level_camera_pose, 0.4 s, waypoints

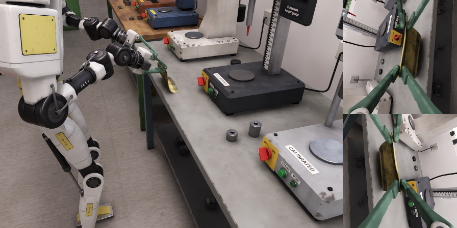R -39 513 1164, 63 49 61, 51 -85 15, 2. L -81 514 1302, 86 48 -17, -50 85 -15, 1. Camera 1499, 0 54 84, 100 0 0
R490628541563549561551415515002 L480628575586548483450585485001

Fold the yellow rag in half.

R492616541563549561551415515000 L481616576586548483450585485000
